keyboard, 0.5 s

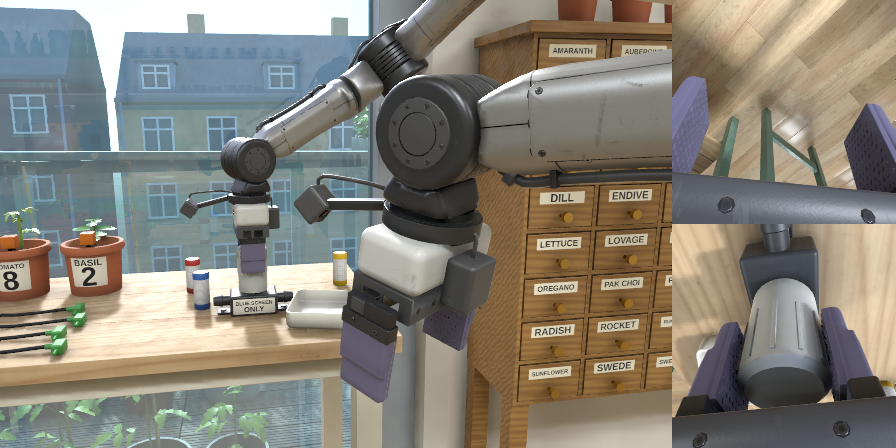R -146 242 916, 0 100 0, -24 0 97, 48. L 55 179 404, -11 98 17, 69 -5 72, 94. Base. Camera 331, 0 19 98, 100 1 0

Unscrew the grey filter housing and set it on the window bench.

R> e1 z12
